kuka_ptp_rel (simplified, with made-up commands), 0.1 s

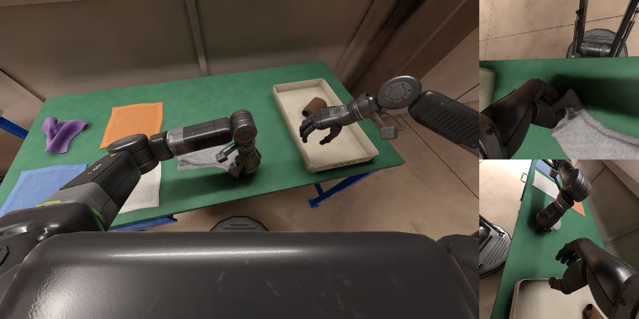R joints 64 73 -68 114 107 -61 -44, 377 -250 972, 0 1 -100, 23 97 1, 40, tips 15 19 125, 21 74 126, 4 74 125, -12 75 121, -28 76 110. L joints 56 14 -78 98 64 -91 -49, 348 -1 839, 29 37 -88, 54 69 47, 6, tips 16 -40 122, 21 -61 125, 3 -60 125, -13 -57 122, -27 -57 109. Torso joints 333. Base. Head 0 60. Camera 64 -2 1407, 48 0 -88, 0 -100 0

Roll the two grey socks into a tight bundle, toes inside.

R: GRIP(39.9)
L: PTP_REL {A1 -0.03, A2 0.29, A3 0.43, A4 0.28, A5 0.41, A6 0.07, A7 0.04}
L: GRIP(0.0)
